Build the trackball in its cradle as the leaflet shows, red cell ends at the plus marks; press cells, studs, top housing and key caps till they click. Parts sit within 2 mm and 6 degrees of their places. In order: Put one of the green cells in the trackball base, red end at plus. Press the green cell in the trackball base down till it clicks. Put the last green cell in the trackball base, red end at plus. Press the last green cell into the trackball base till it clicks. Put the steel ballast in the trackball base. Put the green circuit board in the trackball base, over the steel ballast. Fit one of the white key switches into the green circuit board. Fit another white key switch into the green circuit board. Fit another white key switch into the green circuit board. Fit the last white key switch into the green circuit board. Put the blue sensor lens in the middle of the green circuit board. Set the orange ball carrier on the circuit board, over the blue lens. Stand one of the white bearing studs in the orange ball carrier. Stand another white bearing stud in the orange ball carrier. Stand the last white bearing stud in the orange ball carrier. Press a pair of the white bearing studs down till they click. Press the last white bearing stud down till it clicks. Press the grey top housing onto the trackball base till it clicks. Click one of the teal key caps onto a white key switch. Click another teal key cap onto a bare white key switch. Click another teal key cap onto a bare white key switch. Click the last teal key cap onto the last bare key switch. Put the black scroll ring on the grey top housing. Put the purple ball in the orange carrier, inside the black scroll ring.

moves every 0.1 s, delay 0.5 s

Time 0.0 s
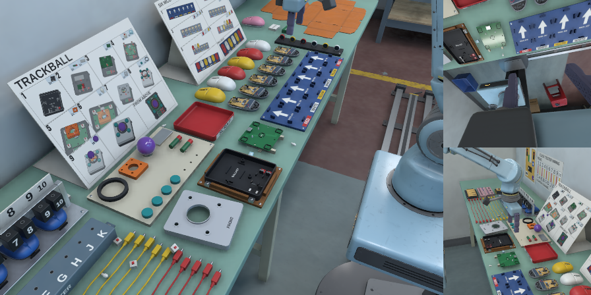C541 R543603483500600500545500589072e593523424

hold
R494503496
R484507491
R471514484
R461521478500500500485
R456525475
R455526475
R456526475
R456525475
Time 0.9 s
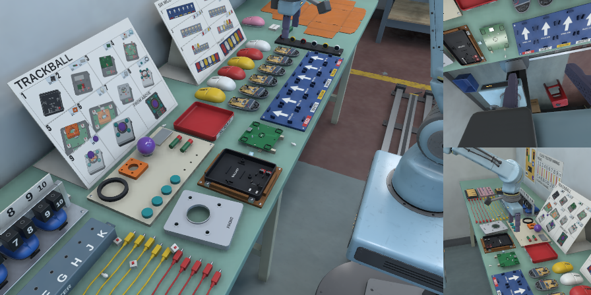C541 R539605481500600500545500589072e591524424

R456525474
R456525474
R456525475
R456525475
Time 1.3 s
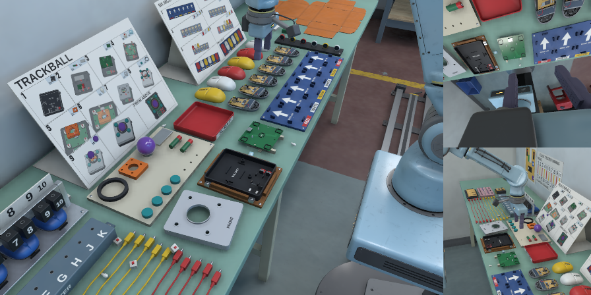C541 R520616470500600500545500589057e580528426

R456526475
R456525475
R458530476
R461539478
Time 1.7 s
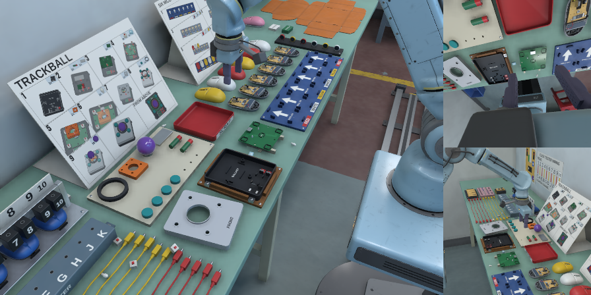C541 R501627459501600500545500589057e566535425

R472543484
R486540492
R496532498
R500525501
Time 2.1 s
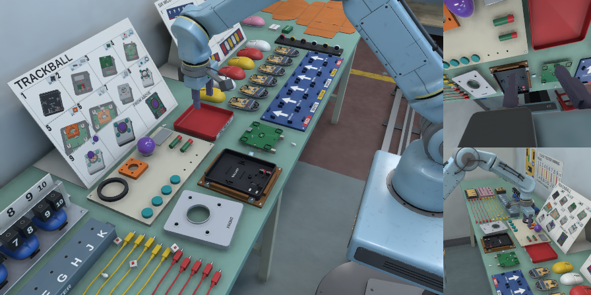C541 R482638448501600500545500589057e550546423

R500517501
R501509501
R500504500
hold
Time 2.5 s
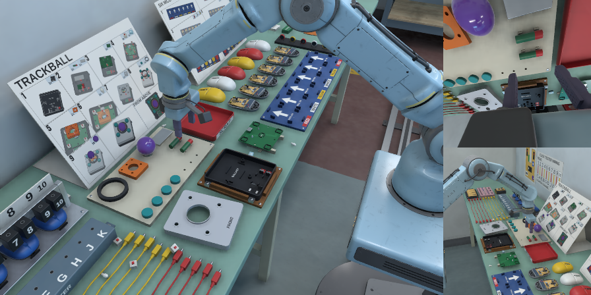C541 R472655442501600500545500589057e538559421

hold
R501501500
R501507502501500500500
R500512503
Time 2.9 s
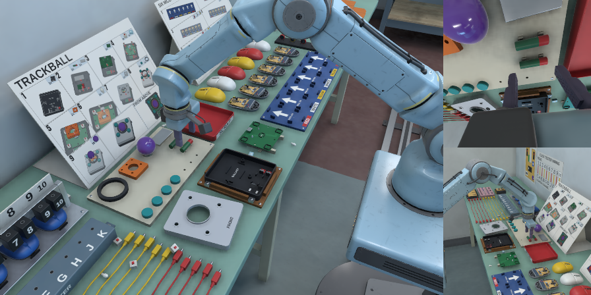C541 R472662442500600500545500589057e535563422

R500514502
R500511502
R500506502
hold
R501501501
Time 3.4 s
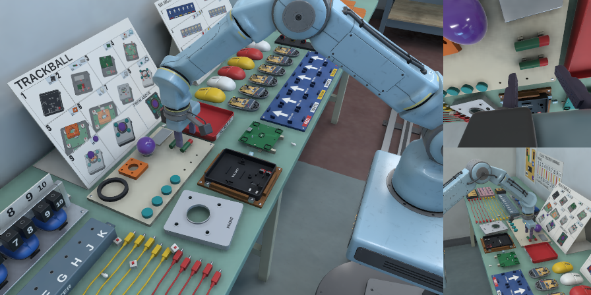C541 R472663442500600500545500589057e535563422

R501500500500500501485
R500500500
hold
hold
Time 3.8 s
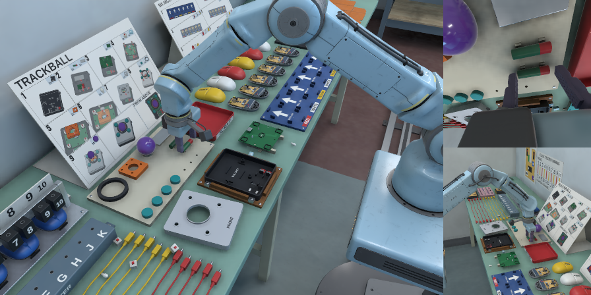C541 R472668443500600501545499589057e533566423

hold
R500500500500500500492
hold
hold
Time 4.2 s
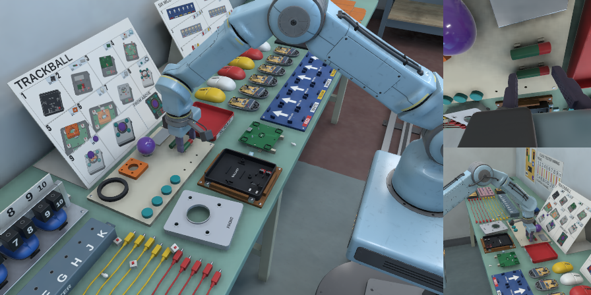C541 R472668444499600501545500589048e533566423

R500496500
R501492499
R508487495
R516484489
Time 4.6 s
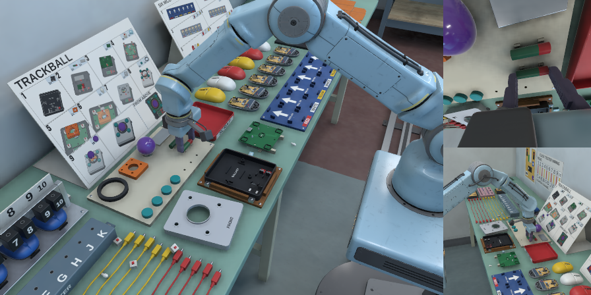C541 R472668444499600501545500589047e533566423

R530487479
R542494471
R547497468
R547497468
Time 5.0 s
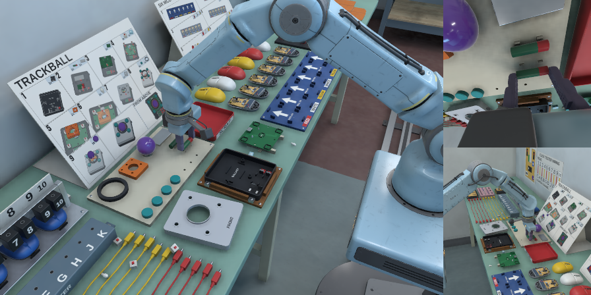C541 R473666443499600501545500589047e534565423

R547497468
R548497467
R548498467
R546499469
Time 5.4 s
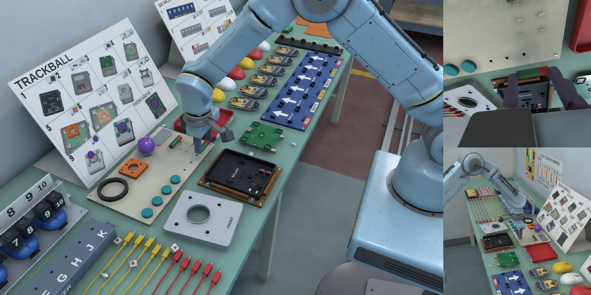C541 R487661433499600501545500589047e541553418

R537503475
R527508482
R515509489
R504505497
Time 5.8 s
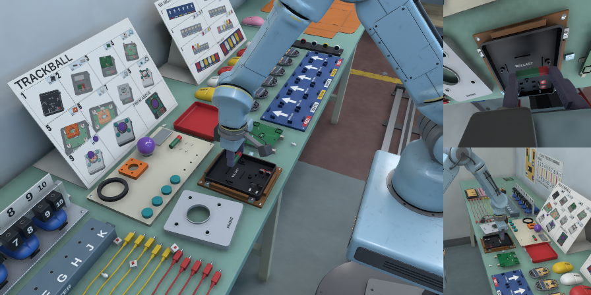C541 R508660419499600501545500589047e551542410

R499502500
R499501500
hold
hold
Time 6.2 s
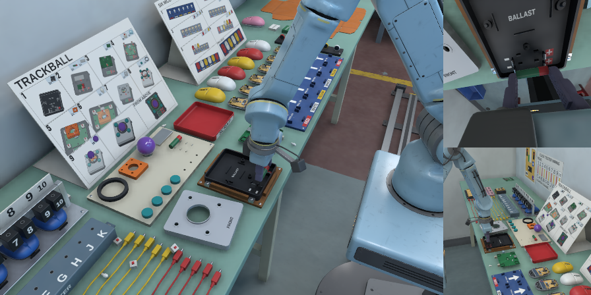C541 R522662409499600501545500589047e558537404

hold
R500501500
R499504500
R499505499
R500506499
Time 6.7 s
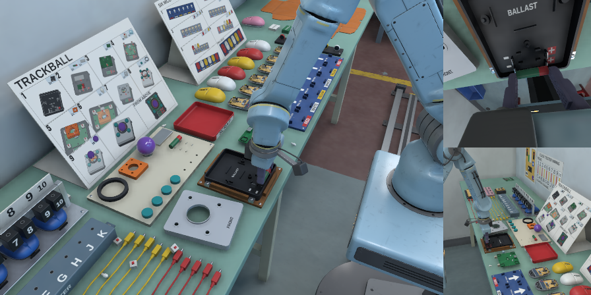C541 R523663409499600501545500589047e557537404

R501505500
R500505500
R500504500
hold
R500502500
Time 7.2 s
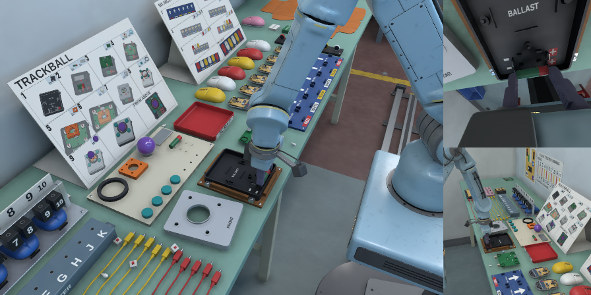C541 R522664409499600501545500589047e555538404

hold
hold
R500500500
hold
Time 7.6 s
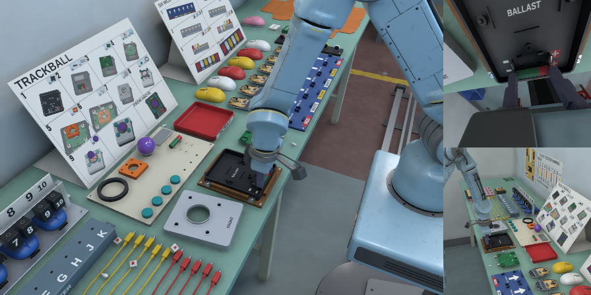C541 R522666409499600501545499589047e554539404

hold
hold
R500500500500500500510
R500500500500500500504
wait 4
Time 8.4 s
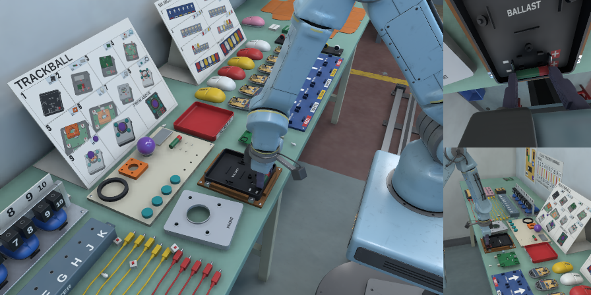C541 R522666409499600501545499589047e554540404

hold
R499500499
R499496499
R500493500500500500468
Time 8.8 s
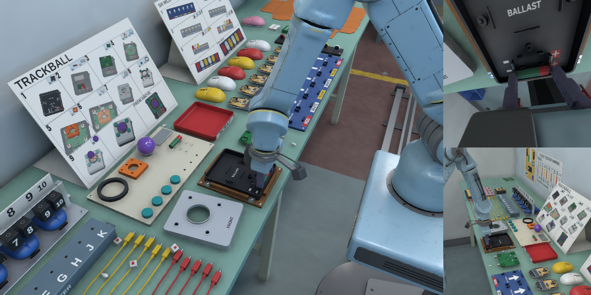C541 R522666409499600501545499589052e554540404

R503495507
R505499513
R504500510499499499500
hold
R500500500500500500500
hold
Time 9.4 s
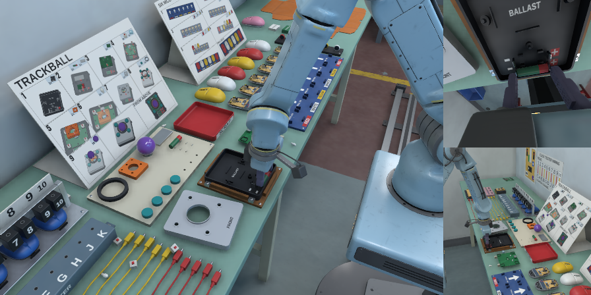C541 R522664409499600501545499589046e555539404

hold
hold
R500501500
R500502500
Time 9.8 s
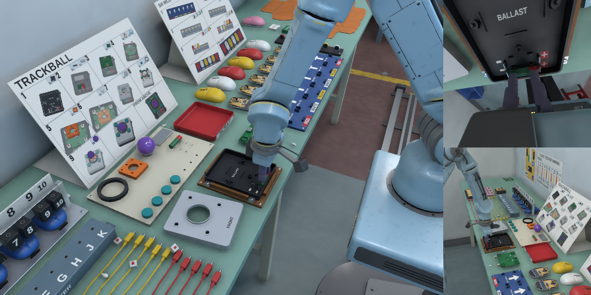C541 R524664412500600500544500590020e556538407

R500504501
R500505501
R500506500
R500507500
R500507500
R500500500
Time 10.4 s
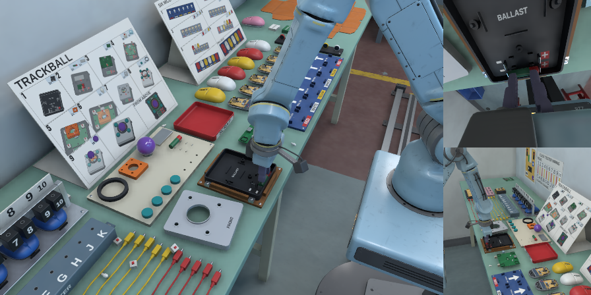C541 R524665412500600500544500590020e556538407

hold
hold
hold
hold
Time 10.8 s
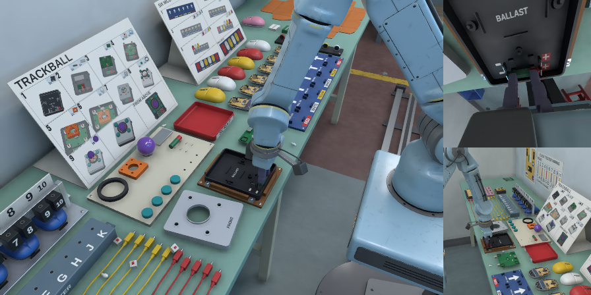C541 R524666412500600500545500590019e554539407

hold
R500497500
R498494501
R488489507
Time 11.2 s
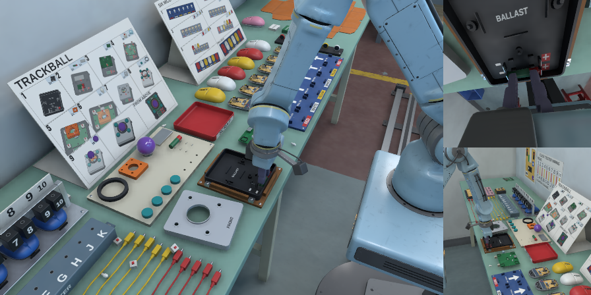C541 R524666412500600500544500590020e554539407

R476486514500500500537
R462490522
R452497528
R447501531
R447500531
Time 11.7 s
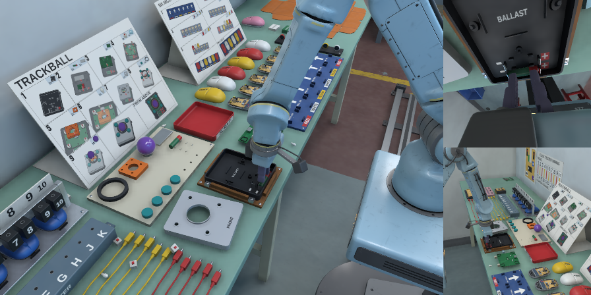C541 R523664413500600500544500590020e555539407

R447500531
R447501531
R447501531
R447500530
